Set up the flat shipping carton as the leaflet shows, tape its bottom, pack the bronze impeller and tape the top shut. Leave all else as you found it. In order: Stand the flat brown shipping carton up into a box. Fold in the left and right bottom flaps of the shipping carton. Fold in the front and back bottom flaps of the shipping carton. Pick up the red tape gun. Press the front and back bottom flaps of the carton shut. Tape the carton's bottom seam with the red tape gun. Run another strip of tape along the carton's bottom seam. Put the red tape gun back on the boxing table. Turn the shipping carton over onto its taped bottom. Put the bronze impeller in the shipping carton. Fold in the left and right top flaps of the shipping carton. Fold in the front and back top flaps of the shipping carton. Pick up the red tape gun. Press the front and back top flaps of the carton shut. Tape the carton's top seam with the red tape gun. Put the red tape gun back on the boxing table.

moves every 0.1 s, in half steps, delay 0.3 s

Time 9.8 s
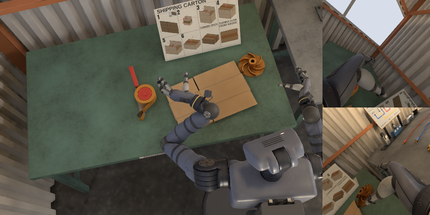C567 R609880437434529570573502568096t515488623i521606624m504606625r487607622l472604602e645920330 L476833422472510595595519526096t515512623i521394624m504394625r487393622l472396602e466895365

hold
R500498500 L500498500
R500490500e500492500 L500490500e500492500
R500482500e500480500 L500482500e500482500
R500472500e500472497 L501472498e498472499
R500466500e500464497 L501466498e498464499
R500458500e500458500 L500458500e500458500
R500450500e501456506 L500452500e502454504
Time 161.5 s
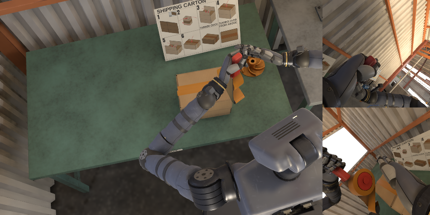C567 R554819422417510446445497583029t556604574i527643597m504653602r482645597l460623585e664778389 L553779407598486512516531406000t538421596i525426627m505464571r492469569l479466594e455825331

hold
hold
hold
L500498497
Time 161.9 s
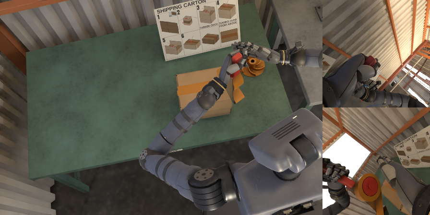C567 R552816423417500444444500583029t556604574i527643597m504653602r482645597l460623585e662779391 L553779407598486512516531406000t538421596i525426627m505464571r492469569l479466594e455825331

L501498496
L501498493
hold
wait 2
Rt506497501
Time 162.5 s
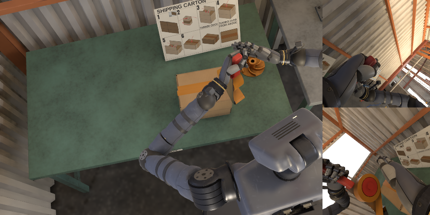C567 R552816423417500444444500583029t556604574i527643597m504653602r482645597l460623585e662779391 L553779407598486512516531406000t538421596i525426627m505464571r492469569l479466594e454825330

Rt525476511i498496504m500496503r501499501
Rt529443527i496492507m500489506r502496503l502501500
Rt505412538i495491507m500484505r504493504l505501499
Rt461398530i496491506m500486502r504489505l508502499
Rt433412508r503493502l507501499
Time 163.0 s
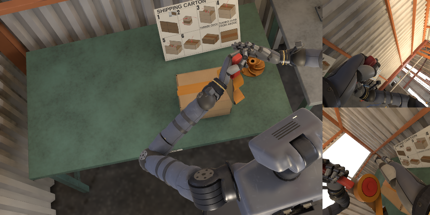C567 R552816423417500444444500583039t571592580i526641599m504651604r483644598l460623585e662779391 L553779407598486512516531406000t538421596i525426627m505464571r492469569l479466594e454825330

Rt447448494m500494500r502496501
Rt472475489r501497501
Rt490491493
Rt497496496l501501499
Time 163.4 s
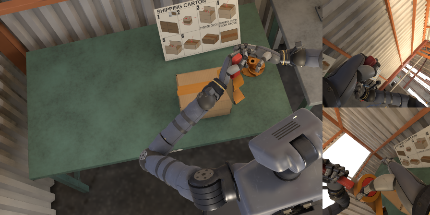C567 R552816423417500444444500583096t533479616i521631607m504634608r487633603l468625583e662779391 L553779407598486512516531406000t538421596i525426627m505464571r492469569l479466594e454825330

R498498499t498501499i500497502m500498502r500498502l501499501
R489498491t499504504i500494505m500494505r500495504l501497504
R476500482497498500500i500494505r500495504
R459502471496494499500t499504503i500495504m500494504r500495504l501497503
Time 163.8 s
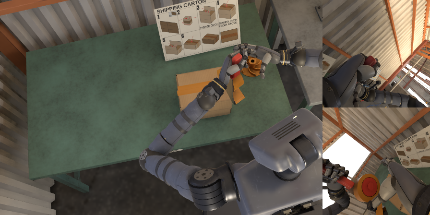C567 R552816423417500444444500583096t516464607i521630607m504631608r488631604l469625583e662779391 L553779407598486512516531406000t538421596i525426627m505464571r492469569l479466594e454825330

R444504464496494499500t500503502i500495504m500495504r500496504l501496505
R442502460496496499500t500503502i500495504m500495504r500496504l501496504
R449500461498498499500t500503503i500495504m500495504r500495504
R463498469t500503502i500495504m500495504r500494504l501497503
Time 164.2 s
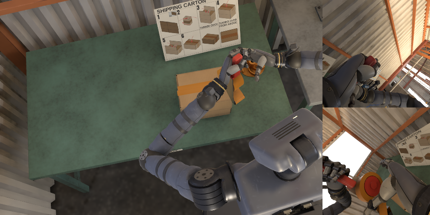C567 R546816419419499442442502581096t515468611i521623612m504624614r488625609l471621588e660780392 L553779407598486512516532406000t538421596i525426627m505464571r492469569l479466594e454825330

R475500477t500503502i500494504m500495504r500494504l501497503
R486500489t500503502i500494504m500495504r500495503l500497503
Rt500504503i500493504m500494504r500495503l500496504
Rt500499499i500494503m500494503r500495503l500495504
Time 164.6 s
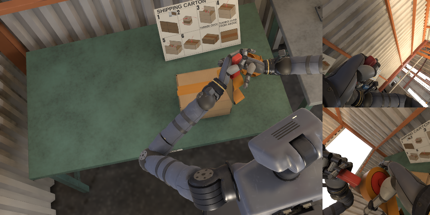C567 R536816412420499441441503580096t515473614i521617618m504618619r488619614l472617592e655783395 L553779407598486512516531406000t538421596i525426627m505464571r492469569l479466594e454825330

Ri500494503m500493503r500496503l500495504
R500498497i500499500m500494502r500496503l500494504
Rm500495502r500495503l500492505
Rm500495501r500494502
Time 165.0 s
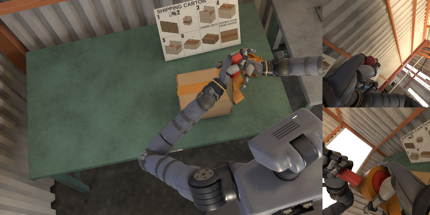C567 R535816411419499441441503580096t515474615i521610622m504611623r488612618l472610598e654784395 L553779407598487512515531406000t538421596i525426627m505464571r492469569l479466594e454825330

Ri500501500m499494500r500494501l500498501
Ri500502500r500495500
Rt500503502i501500500m500501500
Rt500507504i500497501m500500501r499499500
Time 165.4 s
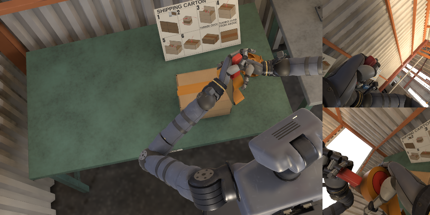C567 R535816411419499441441503580096t515473614i521610622m504604626r488606622l472601604e654784395 L553779407598487512516531406000t538421596i525426627m505464571r492469569l479466594e454825330

Rt500508504i500495501m500498500r499499500
Rm500497500
Rt500503501m500496500r501497501l499500500
Rt499502501i500500501
hold
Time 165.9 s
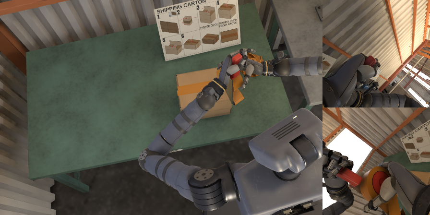C567 R535816411419499441441503580096t516478617i521607623m504604625r487603621l473601604e655784395 L553779407598487512516531406000t538421596i525426627m505464571r492469569l479466594e454825330

hold
hold
Rr500499500l500501500
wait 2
Rt500506503i499496501l500501499
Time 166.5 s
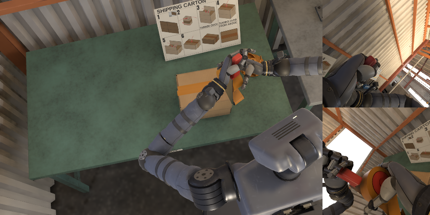C567 R535816411419499441441503581096t515473615i521610622m504604625r488603622l472600605e655784395 L553779407598487512516531406000t538421596i525426627m505464571r492469569l479466594e454825330

Rt500505502i499494501r501497501l500504498
Rt500506503i499494502m500495501
Rm500493501r501496501l500504498
Rt499505502i499496501l500501500
Rt500506503i499494502m500492501l500499500
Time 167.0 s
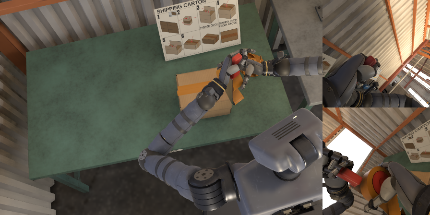C567 R535816411419499441441503581096t515477617i521608623m504605625r487604621l472602603e655784395 L553779407598487512516531406000t538421596i525426627m505464571r492469569l479466594e454825330

Rt500507503i499493502
Rt500508503r501495501l500501499
Rt500509503m500491501l500503499
hold
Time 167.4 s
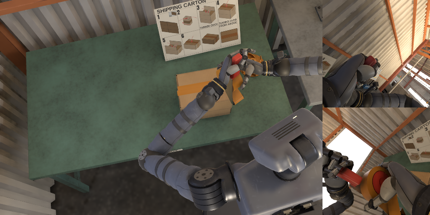C567 R535816411419499441441503580096t515478617i521607623m504604625r488604622l472604602e655784395 L553779407598487512515531406000t538421596i525426627m505464571r492469569l479466594e454825330

Rt499510503i499492502m500490501r501494501
hold
Rt499512504i499491502m500489501l500498501
hold
Rt499512504i499491503m500487501r501492502
Rt499513504l500501499
hold
Rt499515505i499488503m500486501
hold
Rt499516505i498486503m500485501
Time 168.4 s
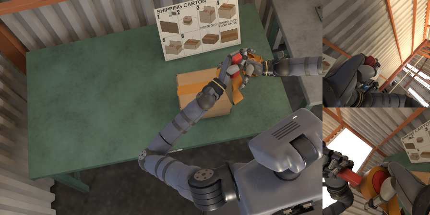C567 R535816411419499441441503580096t516481618i522606623m504605625r487604622l472605602e655784395 L553779407598487512515531406000t538421596i525426627m505464571r492469569l479466594e454824330

hold
Rt500519505m500484501
Lt497498496i500504500m500500497
Rt500520505i498487503r502491502 Lt499499499i500501500m500500499r500500499
Rt500520505i498486503m500483501r502490502 Lt500501500i500499500m500499500r500499500l500499500
Rt500521506i498485504m500482501 Lt501501501i500498500m500498501r500499501l499498501
Lt501502501i501496500r499498501l499497501
Lt500503501i501496499m500497501l499496502
Lt495534520i499491499m499486531r497483532l500478512
L504498498t484561526i497483498m499455549r496449548l500464516
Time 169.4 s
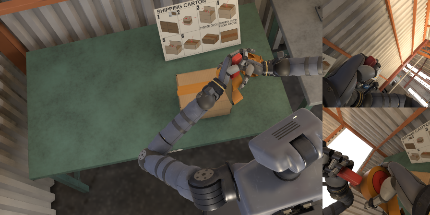C567 R535816410420499441441502580096t515482619i522605623m504605625r488604622l472606601e655784395 L552779407598487512515531406000t538423597i524424627m505464573r492469570l478466594e454824330

Rt501519503i498482504 Lt482567522i496478498m499435543r497427542l498455511
Lt486551510i498484499m500451522r498447521l496458498
Lt491540497i499479494m500471502r500465500l496465490
Lt495529492i500479489m500479494r500479493l497467482
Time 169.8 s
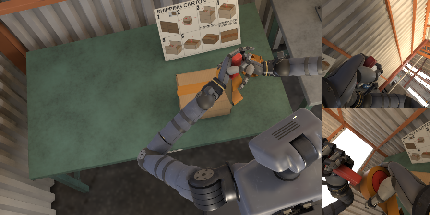C567 R535816410420499440440502580096t514484621i522607623m504605626r488604622l472606601e654785395 L552779407599487511515531406004t534452616i524414626m505451604r489455602l477445607e453824330

Lt498528487i499479487m499474487r501474486l498474482
Rt502518503i497481504m499480501 Lt498524484i499487490m500475485l497481482
Lt496515489i500490491
Lt498506494i500494495r500493494
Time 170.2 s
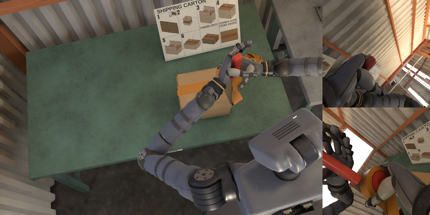C567 R535816410420499440440501580096t514486622i522606623m505606626r488605622l472606601e654785395 L552779407599487511515532406096t518512622i521387620m504395623r487392619l472394601e453824330

Lt499502497
Lm500499500
Rt502518503i496481504r501489502
hold
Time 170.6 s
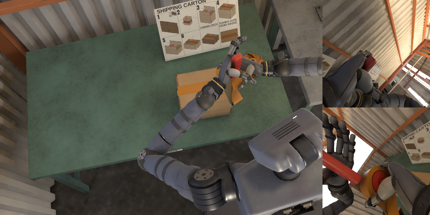C567 R535816410420499440440501580096t514485621i522606623m504606626r488605622l472606601e655785395 L552779407599487511515532406096t515535608i521372608m504371608r488372607l470378587e453824330

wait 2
L494500501
R499498502495500496500 L482498503
L468500507500502500500
L461502509497508500500
Rt497518502r504489502 L470504509492518501500
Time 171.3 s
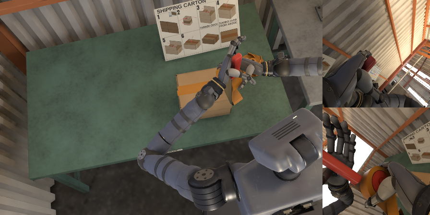C567 R535816410420499440440501580096t515485622i521606623m504606626r487605622l472606601e655785395 L552779407599487511515532406096t515536606i521370607m504370608r488369604l470378587e453823330

L482502506489526501500
Rt494518502 L491502505487532503500e463408526
Re497494503 L496504505486534504500e476412529
Rt493518502i499480504m502480501 L499506504485534503500
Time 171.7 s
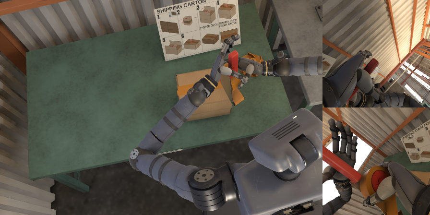C567 R535817411420499440440503580096t520486622i520607622m502606626r486604622l472606601e654784395 L545779408599487504508529405096t515536606i521370607m504370608r488369604l470377586e445814330

L497504503487532503500
Rt492518502 L499502502490526502500
L500502500493518502500
hold
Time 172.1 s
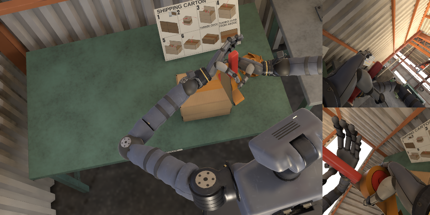C567 R535816411420499440440503580096t520487622i520607622m502606626r486605622l472606601e654784395 L544780409598488481484520403096t515536606i521370607m504370608r488369604l470377586e440796336

L501500498499502502500
Rt492519502m503479501r505488502
L498498499
Lt500497504i500504504m500505504r500504504l502505505
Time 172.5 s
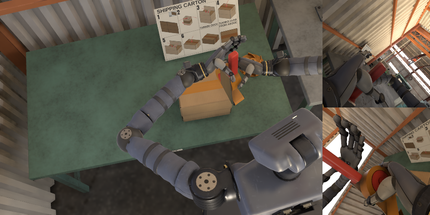C567 R535816411420499440440503580096t518487622i521607622m502606626r486605622l472606601e654784395 L544781409594488469470514406096t515536606i521370607m504370608r488369604l470377586e441790340

L500498500498502496500t500496505i500505505r500505505l502506506
L503496500495504493500i500505504m500505504l501505506
L507494495492506491500t500497503i500506505m500505504r500505504l500506505
L510492490492506491500t500497503i500506505m500505504r500505504
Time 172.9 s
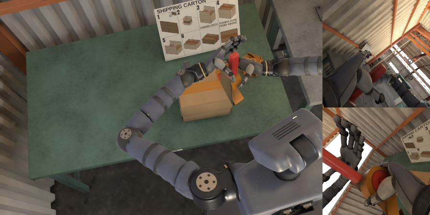C567 R535816411420499440440503580096t516487622i521607622m503607626r487606621l472606601e654784395 L543781409594488469470514406096t515536607i521371608m504370609r488370605l470379588e441789340

L517492483494504495500t500496502i500506504m500505504r500505504l500505504
L522492477497502497500t500496502i500507505m500505504r500505504l500505504
L521494478t500496502i500507504m500505504r500505504l500505504
L515496481m500505503r500505504l500504503
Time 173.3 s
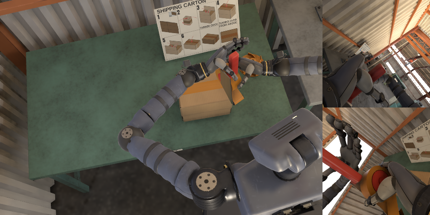C567 R535816411420499440440503580096t516487622i521607622m503607626r487606621l472606601e654784395 L545779408592481466467511406096t515531612i521378614m504377615r488376611l472388597e442791341

L510496488t500498501i500506503m500505503r500506504l500506504
L506498492t500496502i500504503m500505503r500506504
Lt500496503m500505503r500507503
Lt500495503i500505503m500505503r500506503l500504502
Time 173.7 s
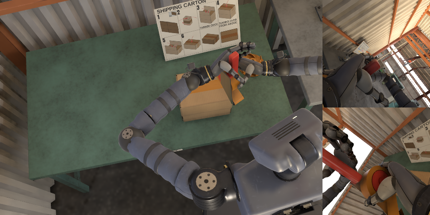C567 R535816411420499440440503580096t516487622i521607622m503607626r487606621l472606601e654784395 L549778404591480465467510406096t515526615i521386619m504384620r488383616l472394601e442792341

Lt500496503i500507503m500505503r500506502
Lt500496502m500505502
Lt500494503i500505502m500505501r499504501l500497499
Lt500499501i501500500m500510500r499507501l501508503
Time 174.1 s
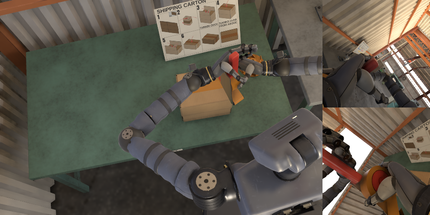C567 R535816411420499440440503580096t516487622i521607622m503607626r487606621l472606601e654784395 L549778403591480465467510406096t515521618i521390622m504390623r488391620l472399604e442792341

Lt501490504i501506502m499516501r499516503l497512505
Lt503485503i502516504m499515501r498516502l497514505
Rt495519502i497479505 Lt504474505i503516504m498513501r497516501l498514504
Lt503467503i503516502m500515498r498516500l499514503
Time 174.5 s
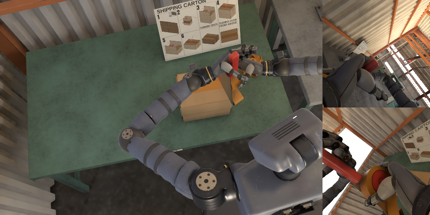C567 R535816411420499440440503580096t516487622i521607622m503607626r487606621l472606601e654784395 L549778403591480465467510406096t515516621i521397625m504397625r487397622l472401605e442792341

Lt503465499i502516501m501515498r500515499l500514502
Lt504463493i500516500m502515497r501515498l501514501
Lt505464488i499516499m501514496r502515497l503513500
Lt504467484i499516498m501514495r502514496l505513499
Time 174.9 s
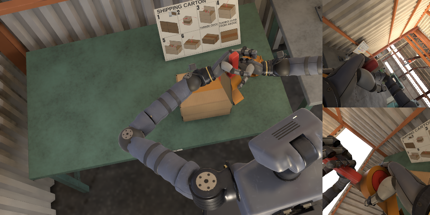C567 R535816411420499440440503580096t516487622i521608622m503607626r487606621l472606601e654784395 L549778403591480465467510406061t518491626i524416629m503416626r484417624l469423612e442792341

Lt502470479i499516497m500513494r502514495l505512498
Lt501472477i498515497m500513494r502513494l505512497
Lt501475475i498515497m500512493r502513494l505512496
Lt502477474m500511492r502512493l505512496
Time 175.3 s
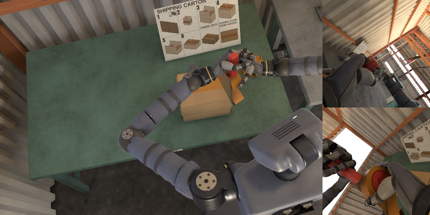C567 R535816411420499440440503580096t516487622i521608622m503607626r487606621l472606601e654784395 L549778403591480465466510406002t523451618i524434629m505435621r486437621l472440613e442792341

Lt502482485i498494500m500510493r501512492l498496501
Lt503482486i497507499m501510491r501511491l500499500
Lt503484488m500509491r501510491l501500499
Lt502488490i498514498m500509490r501509490l503504498
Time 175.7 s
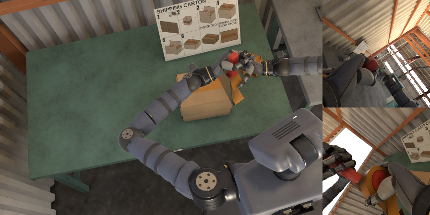C567 R535816411420499440440503580096t516487622i521608622m503607626r487606621l472606601e654783395 L549778403591479465466510406000t522441609i525434629m505451612r489453613l477453609e442792341

Lt502487490m500508490r502509490l502501499
Lt502486489m500507489r501508490
Li499512498m500506489r501507489
Li499511498m500505489r501505490
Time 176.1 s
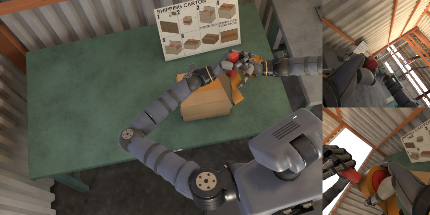C567 R535816411420499440440504580096t516487622i521608622m503607626r487606621l472606601e654784395 L549778403591480465466510406000t523438607i523428629m505463601r490466601l477452609e442792341

hold
hold
Lt498500503i499495499m501498496r499498498l498497500
Lt499495500i499514497m500499495r500500495l499500499
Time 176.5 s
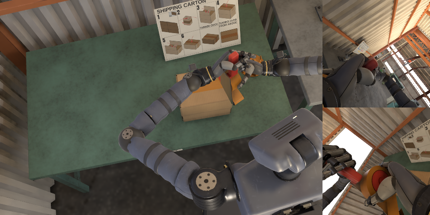C567 R535816411420499440440504580096t516487622i521608622m503607626r487606621l472606601e654784395 L549778403591480465467510406000t523437607i523430629m505471587r492476588l477451609e442792341

Li499515497m500499495r500501494l500501499
Lt499494498m500499495r500502492
Lt500491495i499510498m500499495r500501492l501501499
Li499509498m500499495
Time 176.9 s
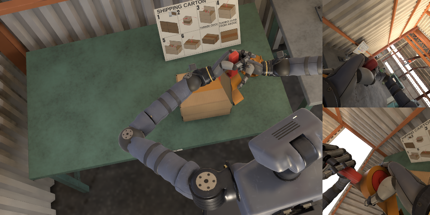C567 R535816411420499441441504580096t516487622i521608622m503607626r487606621l472606601e654784395 L549778403592480465467510406000t523438609i522430628m505471582r492476583l475449609e442792341

Lt500490494m500499495r500498496l500499500
Lm500499495r500497498
hold
hold
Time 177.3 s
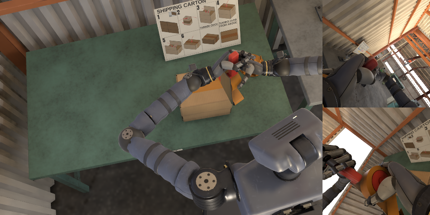C567 R535816411420499441441504580096t516487622i521608622m503607626r487606621l472606601e654784395 L549778403592480465467510406000t522439611i522433628m505469577r492477574l476450608e442792341

Lt499493497i499511498m501498496r500498497l502506497
Lt500491496i499514497r499498497l503506496
Lm500498496l502505497
Lt500490495m500498496l501501500
Lm500498496r500499500l499499501
Ri498477505m503479501r503488503 Lt500490494m500498496r500499499
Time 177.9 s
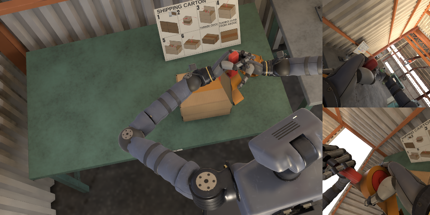C567 R535816411420499441441504580096t516487622i521608622m503607626r487606621l472606601e654784395 L549778403592480465467510406000t522439611i521434628m505467572r492472570l477453606e442792341

Lm500498496
hold
Lm500497496
Lr500499499
Lr500499498
Lm501498495r500499498
Lt497501503i500495500r500499499
Lt500491495i500484501m501499494
Li499484501r499499499
Li498484500m500499494
Lt500493496i498484498m499499494r500499500
